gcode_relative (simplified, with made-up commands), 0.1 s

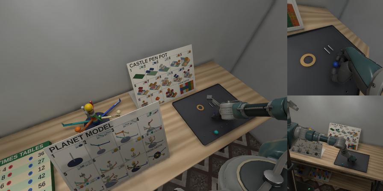R 354 -607 3, 14 4 -99, 35 -94 1, 16, tips 17 25 106, 17 69 108, 6 43 74, -10 40 66, -21 39 59. Base. Head -24 50. Camera 122 -38 707, 59 -26 -77, -41 -91 0

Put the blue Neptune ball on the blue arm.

G91 G1 X0.0 Y0.0 Z0.0 A0.0 B0.0 C0.0 S14.7
M100 (thumb) 0.0 3.3 0.0
M100 (index) 0.1 -2.4 0.1
